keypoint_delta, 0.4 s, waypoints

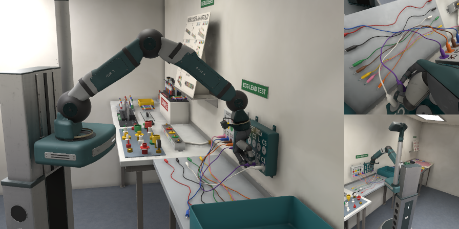R 279 449 1167, 42 72 -55, -17 66 73, 1, tips 18 35 106, 18 56 108, 7 45 63. Base. Camera 575, 0 22 98, 100 0 0

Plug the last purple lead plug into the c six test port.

R508498502501502503502497496t502517491i503483489m500500500 B500500500
